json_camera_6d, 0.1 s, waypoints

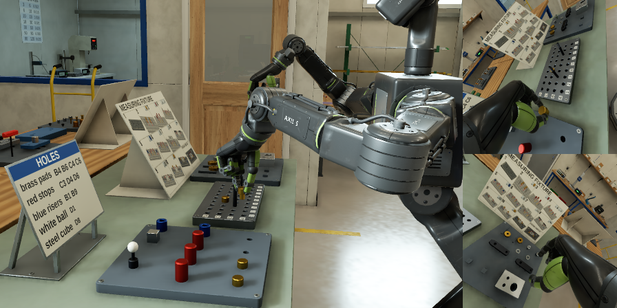R 102 -179 1578, -2 97 22, -100 -4 6, 28, tips 15 17 124, 15 76 125, 6 44 75, -10 40 66, -21 39 60. L 24 74 1013, -1 98 22, 57 19 -80, 6, tips 16 -32 124, 15 -62 125, 7 -45 63, -10 -43 56, -22 -42 51. Base. Camera 399, 2 -97 -22
{"right": {"position": [0.102, -0.179, 1.578], "rotation": [-0.065, 0.220, -0.973, -0.998, -0.037, 0.058], "gripper": 0.028, "thumb": [0.015, 0.017, 0.124], "index": [0.015, 0.076, 0.125], "middle": [0.006, 0.044, 0.075], "ring": [-0.010, 0.040, 0.066], "little": [-0.021, 0.039, 0.060]}, "left": {"position": [0.024, 0.074, 1.013], "rotation": [0.822, -0.112, 0.558, 0.569, 0.186, -0.801], "gripper": 0.006, "thumb": [0.016, -0.032, 0.124], "index": [0.015, -0.062, 0.125], "middle": [0.007, -0.045, 0.063], "ring": [-0.010, -0.043, 0.056], "little": [-0.022, -0.042, 0.051]}, "base": [0.000, 0.000, 0.000]}

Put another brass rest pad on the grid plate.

{"right": {"position": [0.102, -0.179, 1.578], "rotation": [-0.064, 0.218, -0.974, -0.998, -0.036, 0.058], "gripper": 0.029, "thumb": [0.015, 0.017, 0.125], "index": [0.015, 0.076, 0.125], "middle": [0.006, 0.044, 0.075], "ring": [-0.010, 0.040, 0.065], "little": [-0.021, 0.039, 0.060]}, "left": {"position": [0.020, 0.016, 1.097], "rotation": [0.811, -0.116, 0.574, 0.585, 0.191, -0.788], "gripper": 0.000, "thumb": [0.017, -0.047, 0.119], "index": [0.017, -0.047, 0.119], "middle": [0.007, -0.045, 0.063], "ring": [-0.010, -0.043, 0.056], "little": [-0.021, -0.041, 0.052]}, "base": [0.000, 0.000, 0.000]}
